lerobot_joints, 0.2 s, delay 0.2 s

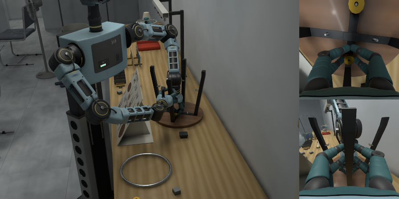R joints 42 5 -85 72 -29 39 158, 300 249 219, -31 95 0, 95 31 1, 15, tips 19 -15 131, 19 16 130, -19 16 130, -19 -16 130. L joints 22 80 -72 121 -131 61 76, 266 345 45, -4 8 -100, 91 40 0, 0, tips 19 9 127, 19 -4 126, -19 -18 130, -19 18 131. Torso joints 810. Base. Camera 1266 -1073 1025, -57 68 -46, 78 62 -5
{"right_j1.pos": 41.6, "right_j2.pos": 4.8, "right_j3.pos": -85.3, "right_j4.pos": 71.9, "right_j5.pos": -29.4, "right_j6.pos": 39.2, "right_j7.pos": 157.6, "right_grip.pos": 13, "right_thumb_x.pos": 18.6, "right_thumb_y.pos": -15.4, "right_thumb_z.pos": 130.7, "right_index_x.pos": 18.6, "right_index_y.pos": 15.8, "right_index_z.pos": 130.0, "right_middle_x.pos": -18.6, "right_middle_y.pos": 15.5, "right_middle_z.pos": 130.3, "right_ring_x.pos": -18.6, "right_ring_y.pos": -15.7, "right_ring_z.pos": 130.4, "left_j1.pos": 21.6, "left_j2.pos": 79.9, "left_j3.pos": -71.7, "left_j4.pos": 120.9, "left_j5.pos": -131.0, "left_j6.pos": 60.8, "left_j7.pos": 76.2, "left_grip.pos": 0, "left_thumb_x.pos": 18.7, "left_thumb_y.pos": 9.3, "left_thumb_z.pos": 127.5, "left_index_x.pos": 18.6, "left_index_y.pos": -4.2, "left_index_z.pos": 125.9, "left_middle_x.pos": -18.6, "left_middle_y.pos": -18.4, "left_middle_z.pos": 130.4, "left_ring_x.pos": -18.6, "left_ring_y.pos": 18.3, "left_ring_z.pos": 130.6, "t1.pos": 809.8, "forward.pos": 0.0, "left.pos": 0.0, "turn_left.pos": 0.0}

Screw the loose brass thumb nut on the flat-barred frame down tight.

{"right_j1.pos": 41.6, "right_j2.pos": 4.9, "right_j3.pos": -85.3, "right_j4.pos": 72.0, "right_j5.pos": -29.4, "right_j6.pos": 39.2, "right_j7.pos": 157.6, "right_grip.pos": 0, "right_thumb_x.pos": 18.6, "right_thumb_y.pos": -6.7, "right_thumb_z.pos": 127.5, "right_index_x.pos": 18.6, "right_index_y.pos": 4.2, "right_index_z.pos": 125.2, "right_middle_x.pos": -18.6, "right_middle_y.pos": 1.9, "right_middle_z.pos": 124.5, "right_ring_x.pos": -18.6, "right_ring_y.pos": -3.7, "right_ring_z.pos": 126.1, "left_j1.pos": 23.7, "left_j2.pos": 80.3, "left_j3.pos": -74.2, "left_j4.pos": 121.3, "left_j5.pos": -135.8, "left_j6.pos": 57.1, "left_j7.pos": 20.0, "left_grip.pos": 16, "left_thumb_x.pos": 18.7, "left_thumb_y.pos": 18.2, "left_thumb_z.pos": 130.8, "left_index_x.pos": 18.6, "left_index_y.pos": -17.5, "left_index_z.pos": 130.6, "left_middle_x.pos": -18.6, "left_middle_y.pos": -17.8, "left_middle_z.pos": 130.6, "left_ring_x.pos": -18.6, "left_ring_y.pos": 17.5, "left_ring_z.pos": 130.9, "t1.pos": 809.8, "forward.pos": 0.1, "left.pos": 0.0, "turn_left.pos": 0.0}
